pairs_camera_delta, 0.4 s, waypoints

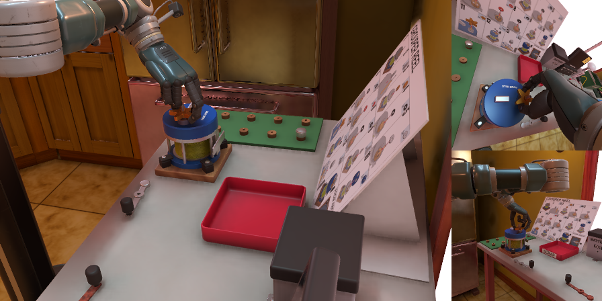R -84 -80 930, 6 85 52, 74 31 -60, 30, tips 16 26 124, 24 63 125, 6 79 125, -10 40 59, -21 40 53. Base. Camera 554, -6 -85 -52

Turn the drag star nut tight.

position x=-1 y=+2 z=-2 rotation rx=+1.6 ry=+25.2 rz=+15.7 grip=-16 thumb thumb_x=+1 thumb_y=+17 thumb_z=-5 index index_x=-1 index_y=-10 index_z=-3 middle middle_x=+0 middle_y=-8 middle_z=-1 ring ring_x=+0 ring_y=+1 ring_z=-2 little little_x=+0 little_y=+1 little_z=-2 | base forward=+0 left=+0 turn_left=+0.0
